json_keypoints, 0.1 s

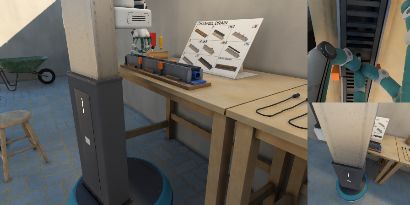R 342 181 962, 1 -1 -100, 49 -87 2, 5, tips 0 -9 133, 89 -29 145, 8 9 133, -5 10 133, -89 -29 145. Base. Camera -507 -831 1100, 64 69 -34, 73 -69 -1
{"arm": {"points": [340.6, 182.8, 1082.0, 335.9, 192.4, 961.8, 348.2, 170.4, 962.2], "thumb": [0.0, -9.1, 132.7], "index": [88.7, -28.5, 145.5], "middle": [7.5, 9.0, 133.3], "ring": [-5.0, 9.7, 133.0], "little": [-88.9, -29.0, 145.4]}, "base": [0.0, 0.0, 0.000]}

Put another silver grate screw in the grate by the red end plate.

{"arm": {"points": [340.3, 183.6, 1076.2, 337.1, 190.7, 956.0, 346.9, 173.2, 956.4], "thumb": [0.0, -5.0, 129.2], "index": [88.6, -28.4, 145.5], "middle": [3.2, 4.3, 129.2], "ring": [0.7, 6.8, 128.7], "little": [-88.6, -29.0, 145.5]}}
